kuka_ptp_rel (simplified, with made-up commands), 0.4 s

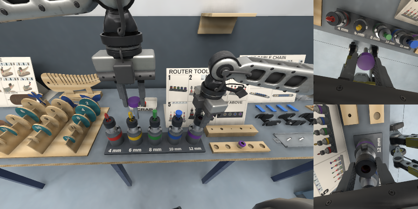R joints 92 65 -87 127 -87 94 -24, 348 -238 153, 0 0 -100, -100 6 0, 40. L joints 115 15 -86 101 -64 95 -100, 345 -4 287, 0 0 -100, -14 -99 0, 33. Torso joints 433. Base. Camera 122 -18 464, 73 -16 -66, -21 -98 0

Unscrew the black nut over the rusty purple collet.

R: PTP_REL {A1 -0.20, A2 -0.21, A3 0.27, A4 -0.09, A5 -0.07, A6 0.25, A7 -46.71}
R: GRIP(30.5)
L: PTP_REL {A1 0.01, A2 -0.03, A3 0.00, A4 -0.05, A5 0.01, A6 0.01, A7 -0.02}
L: GRIP(22.9)
